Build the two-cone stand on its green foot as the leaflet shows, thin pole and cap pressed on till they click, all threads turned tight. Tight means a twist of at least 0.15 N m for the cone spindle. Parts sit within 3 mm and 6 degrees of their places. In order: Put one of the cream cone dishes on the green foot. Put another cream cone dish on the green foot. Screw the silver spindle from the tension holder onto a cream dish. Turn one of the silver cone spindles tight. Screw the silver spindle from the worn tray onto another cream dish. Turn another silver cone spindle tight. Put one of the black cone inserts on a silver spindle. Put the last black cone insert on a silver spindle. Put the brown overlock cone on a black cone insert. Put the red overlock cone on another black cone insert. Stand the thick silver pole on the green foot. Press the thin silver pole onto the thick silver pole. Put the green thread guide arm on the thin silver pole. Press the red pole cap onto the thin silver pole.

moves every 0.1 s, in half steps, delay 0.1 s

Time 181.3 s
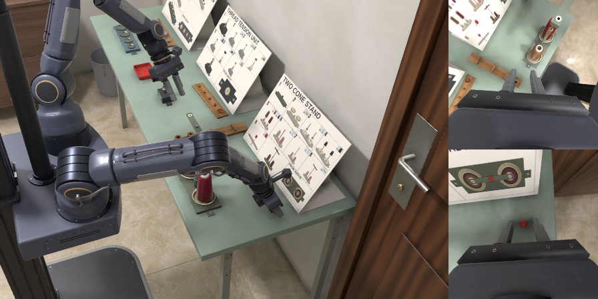C542 R555823530541590517539500408042e497712479 L469762600539586466434500425029e399654595

hold
R498498500500500500473
hold
hold
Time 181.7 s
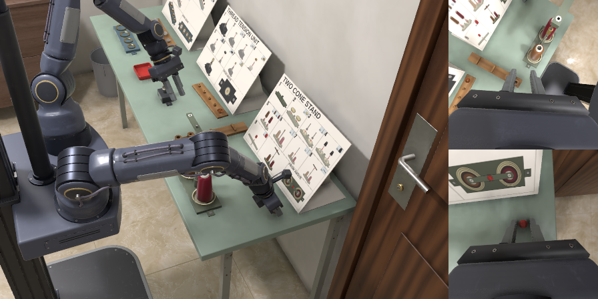C542 R555823530541590517539500408021e497713480 L469762600539586466434500425029e399654595

hold
hold
hold
R498484500
R498466500500498500500
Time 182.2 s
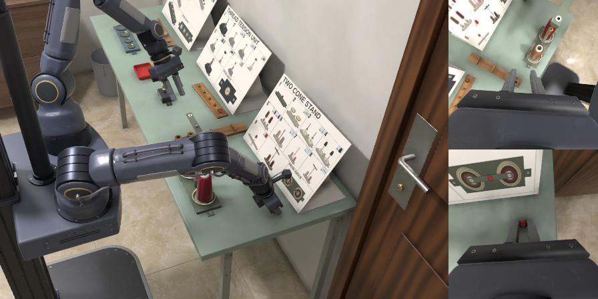C542 R555823530540590517539500408017e497713479 L469762600539586466434500425029e399654595

R496438501500494500500
R492418500500492500500
R487402503500488500500
R480394507500486500500
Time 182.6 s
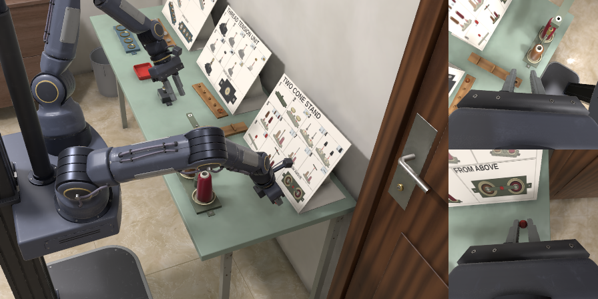C542 R554809530540590519543500410017e495705475 L469762600539586466434500425029e399654595

R468396511500486502500
R457400514500486502500
R444410519500486500500
R433418522500486500500
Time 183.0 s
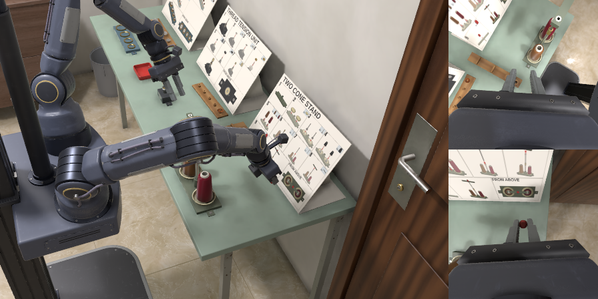C542 R547787533538590523553500415017e488691467 L469762600539586466434500425029e399654595

R422422524500486500500
R419430525500488502500
R415432528500488502500
R413434528500488500500
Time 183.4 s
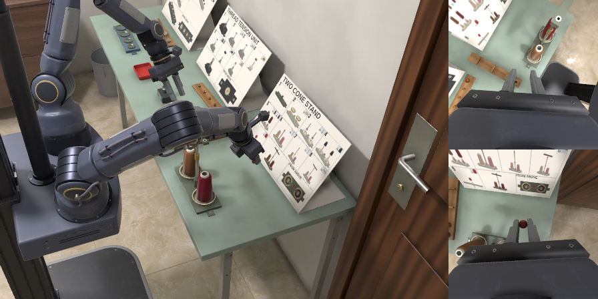C542 R531771538535590527561500421017e479679464 L469762600539586466434500425029e399654595

R413436526500488500500
R415436526500488502500
R415436528500486502500
R415438528500486500500
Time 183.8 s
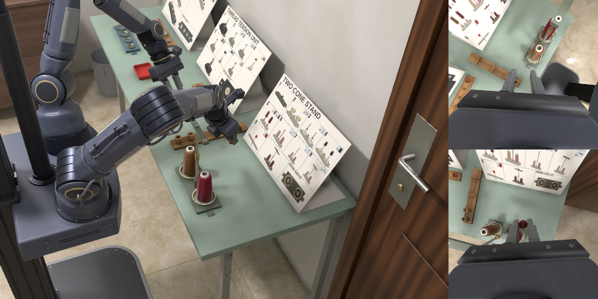C542 R512757544532590530568500426017e469669463 L469762600539586466434500425029e399654595

R411438527500486500500
R409442527500486500500
R418464525500486500500
R429486521500486502500
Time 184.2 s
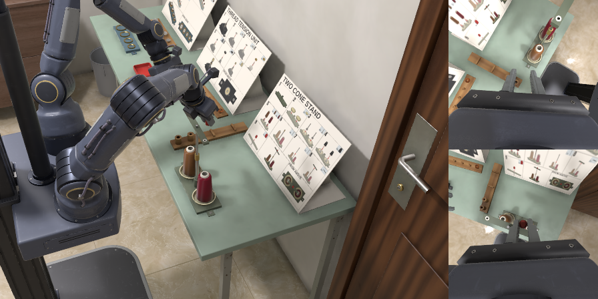C542 R494745551530590533575499434017e459662462 L469762600539586466434500425029e399654595

R453504515500488502500
R473512508
hold
R496502499500498500500
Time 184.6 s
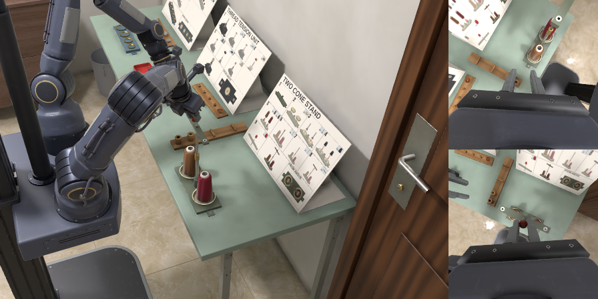C542 R485746554527590534579500439017e458661463 L469762600539586466434500425029e399654595

hold
hold
R501504502
R506512508
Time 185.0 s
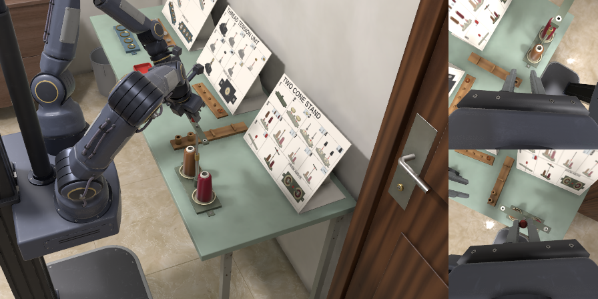C542 R485746554526590534580500440017e458661463 L469762600539586466434500425029e399654595

R508518510502500500500
R508520508
R503520505
R500518500
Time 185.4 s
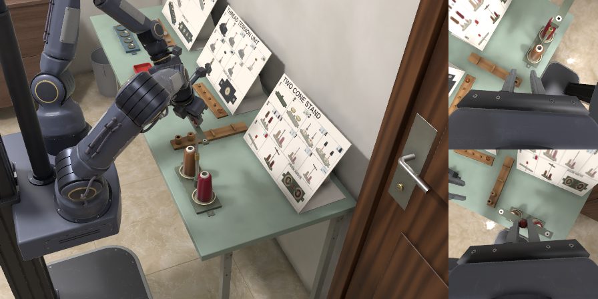C542 R487750556526590535580500440017e461662465 L469762600539586466434500425029e399654595

R498516500
R498514500
R499510498
R499506498
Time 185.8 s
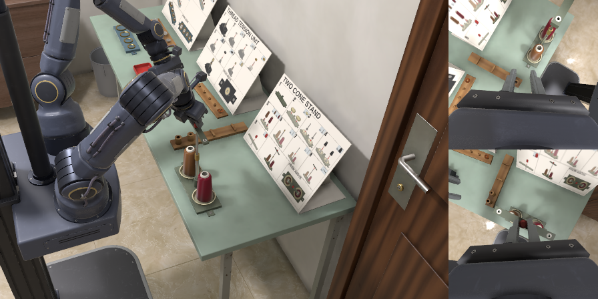C542 R487754556526590535580500440017e463663467 L469762600539586466434500425029e399654595

hold
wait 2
R499506498
R499508498
R499510498
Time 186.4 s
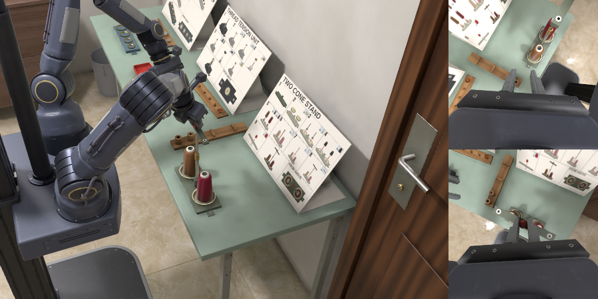C542 R487754556526590536580500440017e463663467 L469762600539586466434500425029e399654595

R499512498
R499512498
hold
R499504496
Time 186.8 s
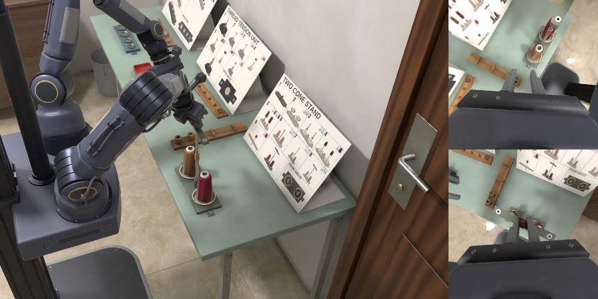C542 R487754556527589536580500440017e463663467 L469762600539586466434500425029e399654595

R499498496
R499490498
R498484500
R496486499
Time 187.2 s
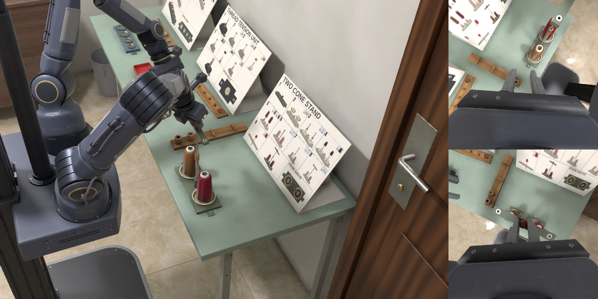C542 R487754556526590535580500440017e463663467 L470762600539586466434500425029e399654595

hold
hold
hold
R498502500
R498506500
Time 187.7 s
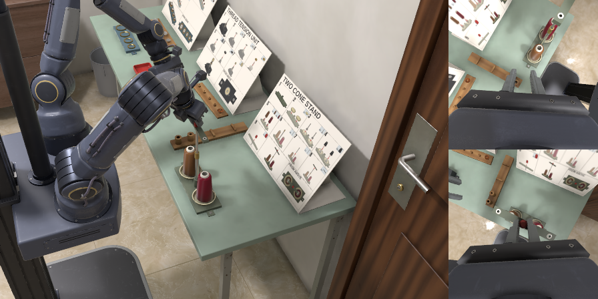C542 R487753556526590535580500440017e462663466 L469762600539586466434500425029e399654595

R499510498
R499508498500500500512
R498504500
hold
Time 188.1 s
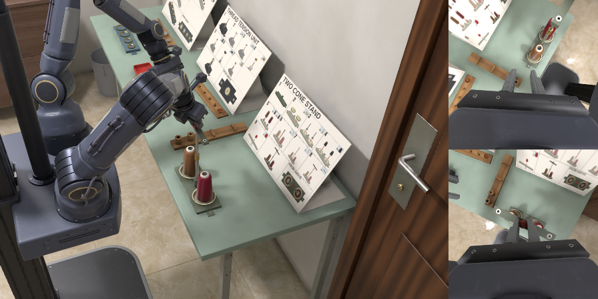C542 R487754556526590535580500440017e463663467 L469762600539586466434500425029e399654595

hold
hold
hold
hold
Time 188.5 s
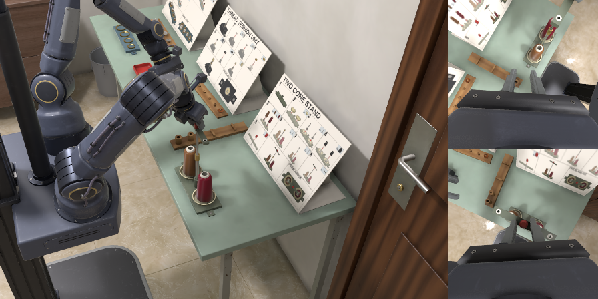C542 R487755556526590535580500440029e463664467 L469762600539586466434500425029e399654595

hold
hold
hold
R497488497
R493476496
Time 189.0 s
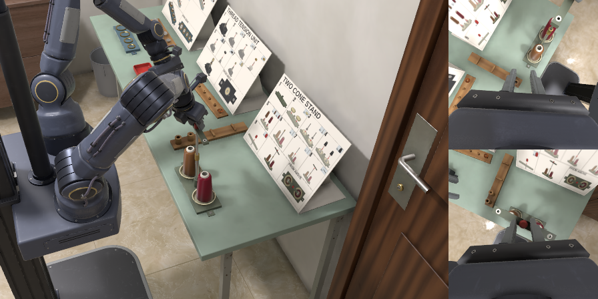C542 R487755556526590535580500440029e463664467 L469762600539586466434500425029e399654595

R480464491
R461460482500500498531
R437468472
R419480463500500500500
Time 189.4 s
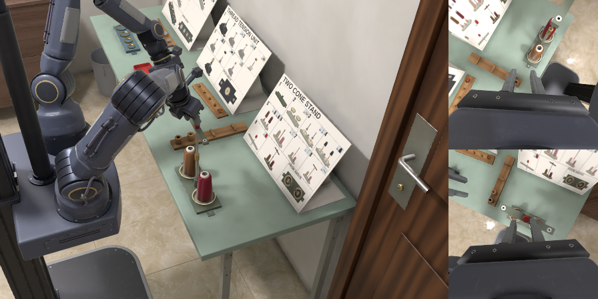C542 R483748554527590535580500440029e458660464 L469762600539586466434500425029e399654595

R409488459
R407492460
R409494461
R419496463
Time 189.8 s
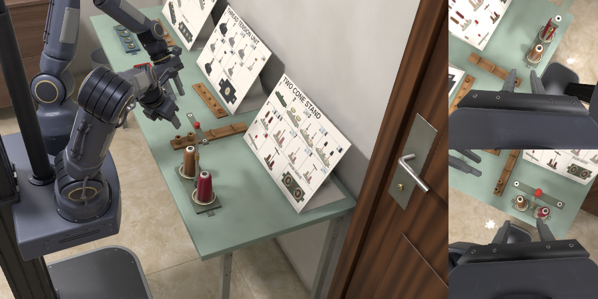C542 R464745546527589535580500440060e442655457 L469762600539586466434500425029e399654595

R437498472
R459498483
R480500491
hold
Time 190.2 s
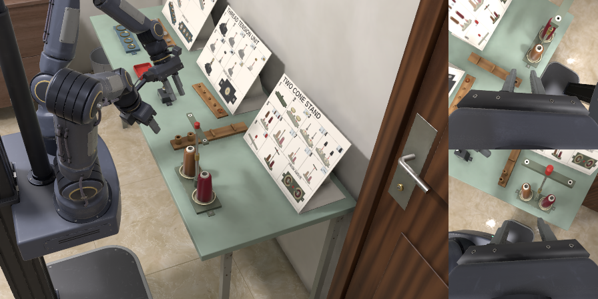C542 R451744540527589535580500440060e429653452 L469762600539586466434500425029e399654595

hold
R498498500
hold
R498498500
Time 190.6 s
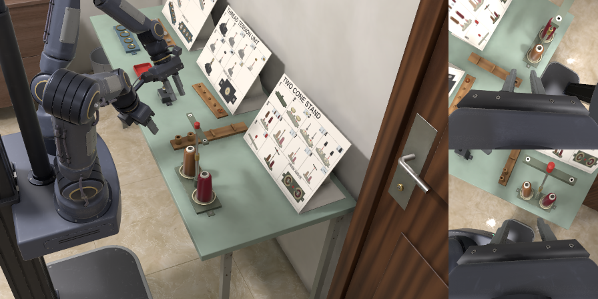C542 R450745540527590535580500440060e429652452 L469762600539586466434500425029e399654595

hold
hold
hold
hold
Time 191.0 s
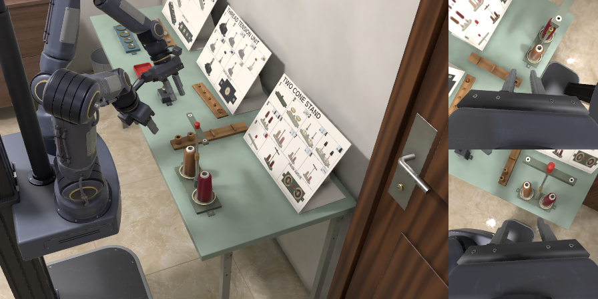C542 R450744540527590535580500440060e429652452 L469762600539586466434500425029e399654595

done
